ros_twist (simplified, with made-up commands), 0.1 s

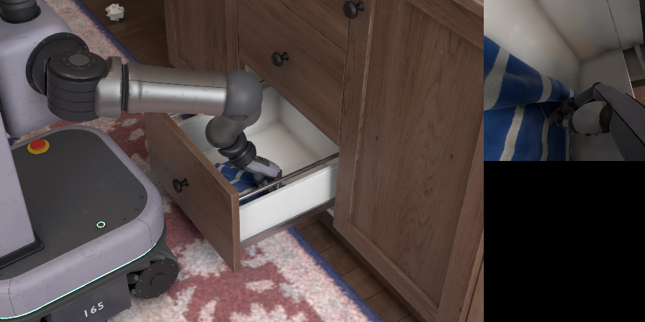R 461 -167 125, -12 -19 -97, 87 -48 -1, 0, tips 10 41 104, 18 40 105, 6 36 60, -9 34 53. Camera -325 -1224 1402, 42 62 -66, 82 -58 -2

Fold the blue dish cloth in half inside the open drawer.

twist: {linear: {x: -0.011, y: -0.009, z: 0.018}, angular: {x: 0.06, y: 0.11, z: 0.09}}
gripper: {position: 0.000}
thumb: {thumb_x: -0.001, thumb_y: -0.028, thumb_z: 0.009}
index: {index_x: 0.000, index_y: 0.018, index_z: 0.009}
middle: {middle_x: 0.000, middle_y: 0.000, middle_z: 0.000}
ring: {ring_x: 0.000, ring_y: 0.000, ring_z: -0.016}
